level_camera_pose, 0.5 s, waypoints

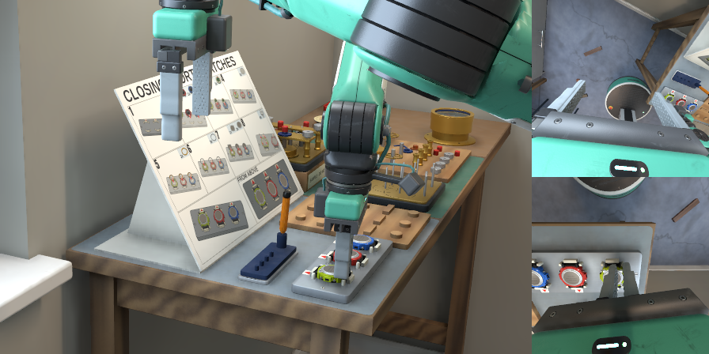R 132 505 1174, 0 100 0, -23 0 -97, 10. L -78 236 956, 0 100 0, 19 0 98, 110. Base. Camera 545, 1 30 95, 100 -4 0
R533626543500600500477500403010 L481559489500600500519500598110 B500500500

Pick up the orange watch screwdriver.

R502613545500600500535500406026
